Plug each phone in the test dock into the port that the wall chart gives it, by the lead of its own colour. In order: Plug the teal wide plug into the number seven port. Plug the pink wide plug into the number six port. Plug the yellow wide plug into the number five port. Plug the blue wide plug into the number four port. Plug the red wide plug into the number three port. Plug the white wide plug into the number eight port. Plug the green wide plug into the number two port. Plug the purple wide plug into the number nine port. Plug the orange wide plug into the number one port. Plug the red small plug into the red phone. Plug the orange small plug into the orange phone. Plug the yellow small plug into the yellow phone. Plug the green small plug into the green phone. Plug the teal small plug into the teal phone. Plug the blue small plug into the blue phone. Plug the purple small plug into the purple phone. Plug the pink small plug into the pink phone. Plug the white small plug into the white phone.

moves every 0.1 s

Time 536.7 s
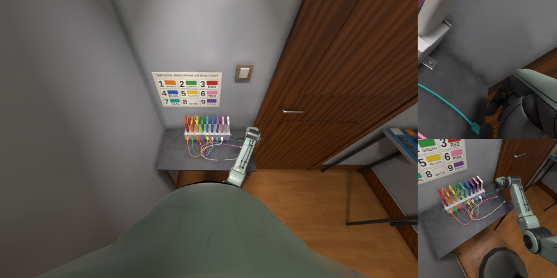C555 R574710393517599501527494596005t522539628i524574630m508553589r487548580e520655286

R502508499503500516500
R502508500503500516500
R501508500503500515500
R500509499503500512500
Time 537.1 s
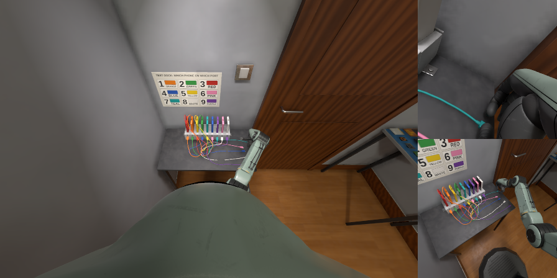C555 R573714393494600506528496596005t522539628i524574630m508553589r487548580e526653287

R501509500502500509500
R501511500501501505500
R501511500
hold
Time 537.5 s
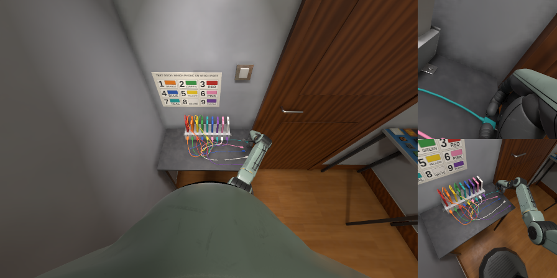C555 R574718394488599507529496596005t523539628i524574630m508553589r487548580e529652289

R499503499500500500500t500501501i500498500
Rt500503501i500495500
hold
Ri500495500
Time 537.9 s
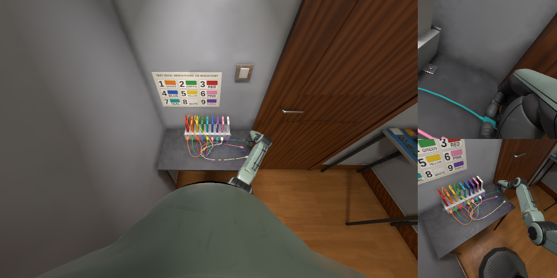C555 R574718394488599507529496596001t523541628i524570631m508553589r487548580e529652289

Rt500498501i500499500
Rt500500499i501498499m500500499r500500499
Rt500502499i501497498m500500496r500500496
hold
